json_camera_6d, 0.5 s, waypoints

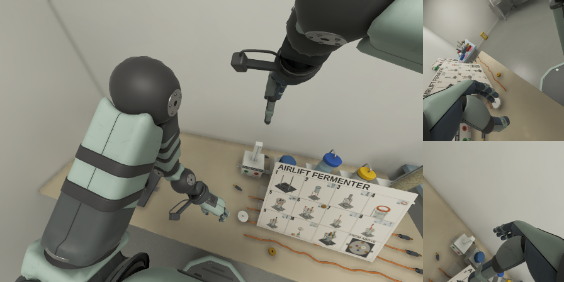R 134 -80 355, 0 68 73, 27 -70 66, 81, tips 13 -10 103, 18 89 104, 3 90 105, -11 90 102. L 8 259 530, -1 68 73, -96 -21 18, 39, tips 12 -13 104, 20 -65 105, 5 -66 105, -8 -34 55. Base. Camera 718, 0 -68 -73
{"right": {"position": [0.134, -0.080, 0.355], "rotation": [-0.962, -0.200, 0.188, 0.275, -0.702, 0.657], "gripper": 0.081, "thumb": [0.013, -0.010, 0.103], "index": [0.018, 0.089, 0.104], "middle": [0.003, 0.090, 0.105], "ring": [-0.011, 0.090, 0.102]}, "left": {"position": [0.008, 0.259, 0.530], "rotation": [-0.279, 0.704, -0.653, -0.960, -0.211, 0.183], "gripper": 0.039, "thumb": [0.012, -0.013, 0.104], "index": [0.020, -0.065, 0.105], "middle": [0.005, -0.066, 0.105], "ring": [-0.008, -0.034, 0.055]}, "base": [0.000, 0.000, 0.000]}

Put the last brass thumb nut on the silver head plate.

{"right": {"position": [0.134, -0.080, 0.355], "rotation": [-0.962, -0.199, 0.189, 0.275, -0.702, 0.657], "gripper": 0.081, "thumb": [0.013, -0.010, 0.103], "index": [0.018, 0.089, 0.104], "middle": [0.003, 0.090, 0.105], "ring": [-0.011, 0.090, 0.102]}, "left": {"position": [0.188, 0.351, 0.521], "rotation": [-0.076, 0.734, -0.675, -0.997, -0.060, 0.047], "gripper": 0.040, "thumb": [0.012, -0.014, 0.104], "index": [0.020, -0.065, 0.105], "middle": [0.005, -0.066, 0.105], "ring": [-0.008, -0.034, 0.055]}, "base": [0.000, 0.000, 0.000]}
